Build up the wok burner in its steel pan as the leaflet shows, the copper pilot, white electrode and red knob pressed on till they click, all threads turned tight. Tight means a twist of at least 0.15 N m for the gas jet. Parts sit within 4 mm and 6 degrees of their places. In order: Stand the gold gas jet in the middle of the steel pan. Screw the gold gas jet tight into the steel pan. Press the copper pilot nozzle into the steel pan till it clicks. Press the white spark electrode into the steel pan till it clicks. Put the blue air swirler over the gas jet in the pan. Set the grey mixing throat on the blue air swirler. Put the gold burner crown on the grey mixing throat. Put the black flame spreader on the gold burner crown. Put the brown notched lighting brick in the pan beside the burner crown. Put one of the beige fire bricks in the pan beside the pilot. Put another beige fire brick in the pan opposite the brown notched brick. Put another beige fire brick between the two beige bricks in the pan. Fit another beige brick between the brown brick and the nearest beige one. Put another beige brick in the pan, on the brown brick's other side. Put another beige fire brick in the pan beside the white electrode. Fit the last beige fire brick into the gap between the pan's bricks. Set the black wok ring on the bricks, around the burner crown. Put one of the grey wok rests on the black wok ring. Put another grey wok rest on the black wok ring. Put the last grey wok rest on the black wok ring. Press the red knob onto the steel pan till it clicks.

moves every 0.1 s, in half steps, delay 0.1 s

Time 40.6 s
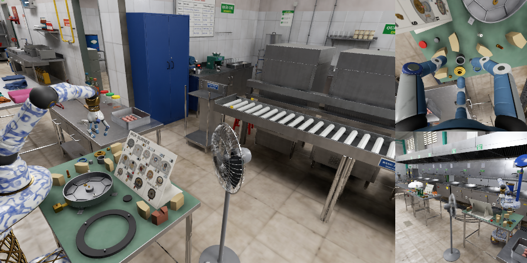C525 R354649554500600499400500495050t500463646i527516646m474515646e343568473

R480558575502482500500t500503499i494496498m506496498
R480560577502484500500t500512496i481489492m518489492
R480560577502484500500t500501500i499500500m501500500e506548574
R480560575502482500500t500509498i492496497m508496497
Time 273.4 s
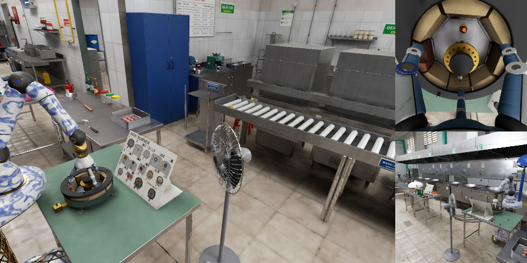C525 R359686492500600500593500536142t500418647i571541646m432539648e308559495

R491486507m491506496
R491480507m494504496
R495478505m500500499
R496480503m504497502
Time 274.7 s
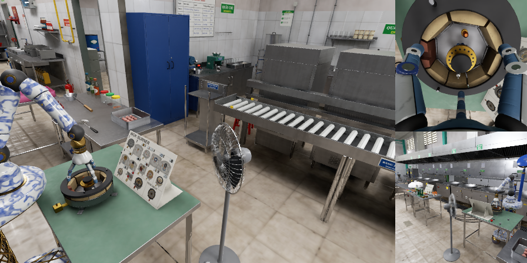C525 R357681493500600500588500547142t500418647i571541646m429541646e303556492

R498500500500452500500
R498502500500454500500
R500510498500468500500
R502518500500484500500e514510512
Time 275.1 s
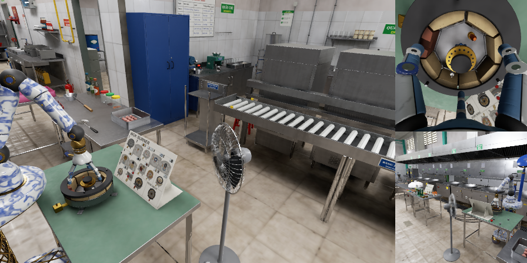C525 R357682493500600500568500573142t500418647i571541646m429541646e305556489

R502522500500494500500
R504520499
R506514497
R506504499
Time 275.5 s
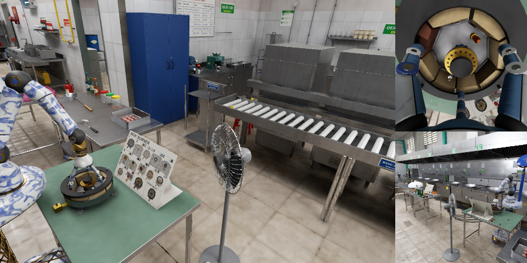C525 R357686493500600500565500576142t500418647i571541646m429541646e308558492

R506500499
R508500499
R508500499
R508498499
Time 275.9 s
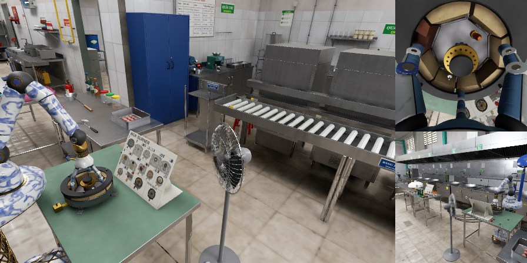C525 R359686493500600500565500576142t500418647i571541646m430541647e309558492

R506500499
R506500499m497502499
R506500499m495502499
R506500499m494503498
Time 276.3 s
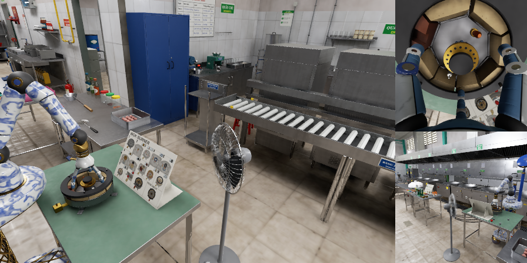C525 R359686493500600500565500576142t500418647i571541646m433539648e310559492

Rm493504497
Rm491505496
hold
Rm489506495
hold
Rm488507494
R496498501m487508493
R490496501m486508493
R486490502m487507493
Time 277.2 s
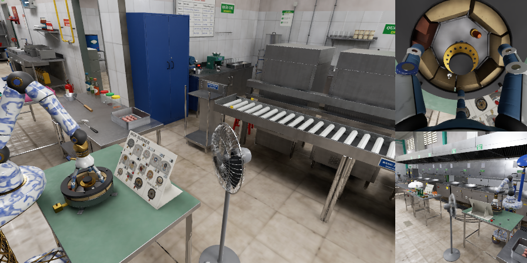C525 R359686493500600500565500576142t500418647i571541646m430540647e309558492

R488482502m490506494
R490478501m498501499
R494478501m506497503
R498484500m508496504
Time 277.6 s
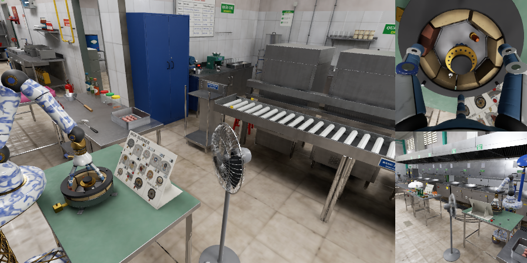C525 R357683493501600500565499576142t500418647i571541646m420546642e306556490

Rm506497503
hold
Rm502499501
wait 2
R500500502500512500500
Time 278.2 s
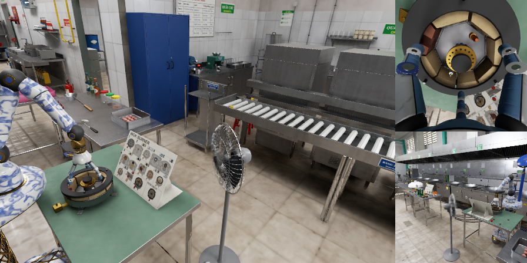C525 R357681493500600500565500576142t500418647i571541646m429541646e304555489

R500500502500524500500
R500502502500536500500
R500502500500544500500
R500500500500546500500
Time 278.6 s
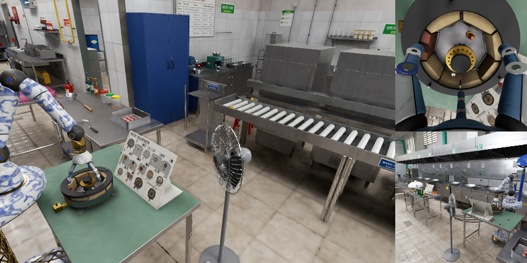C525 R357681493500600500579500562142t500418647i571541646m429541646e304556491

R498500502500546502500
R500502500500544500500
R500504500500538500500
R500512500500524500500
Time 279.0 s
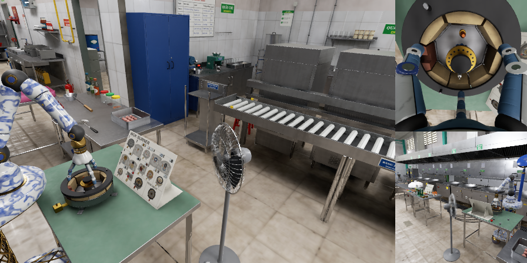C525 R357682493500600500594500533142t500418647i571541646m429541646e303557493

R500520500500512500500
R502522498
R504518497
R503510495
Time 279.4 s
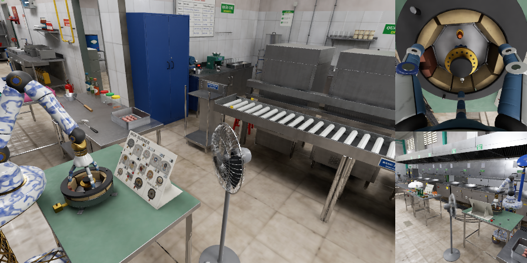C525 R357685493500600500597500525142t500418647i571541646m429541646e305559496

R503504495
R505500493
hold
R505500495
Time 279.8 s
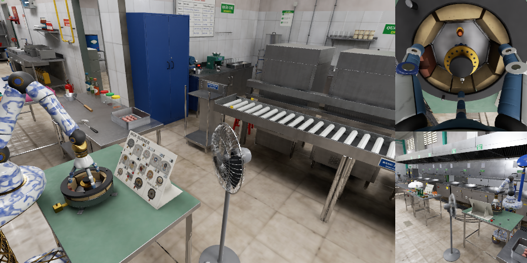C525 R358686492500600500597500525142t500418647i571541646m429541646e307559496

R505500495
R505498493
R505498493e501502504
R505500495m497501499
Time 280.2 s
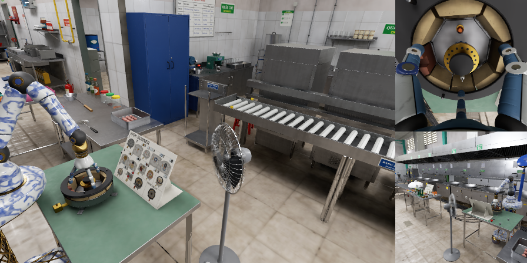C525 R359686491500600500597500525142t500418647i571541646m432540648e308560496

R503500495m495502498
R503500495m493503498
R503500495m492504497
Rm491504496
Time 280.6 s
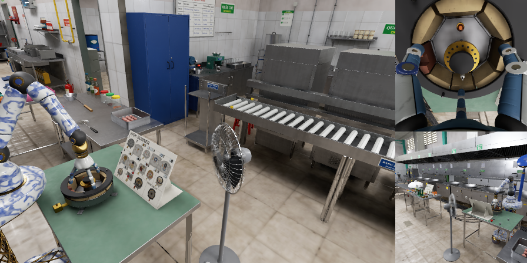C525 R359686490500600500597500525142t500418647i571541646m431540648e308560496

Rm499501499
Rm502499501
Rm502499501
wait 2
R495498507
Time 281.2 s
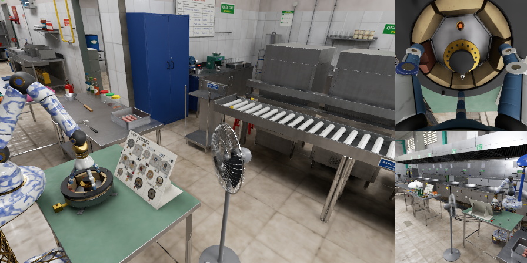C525 R359686490500600500597500525142t500418647i571541646m428541647e308560496

R489494512
R486490514
R487484512
R493480505
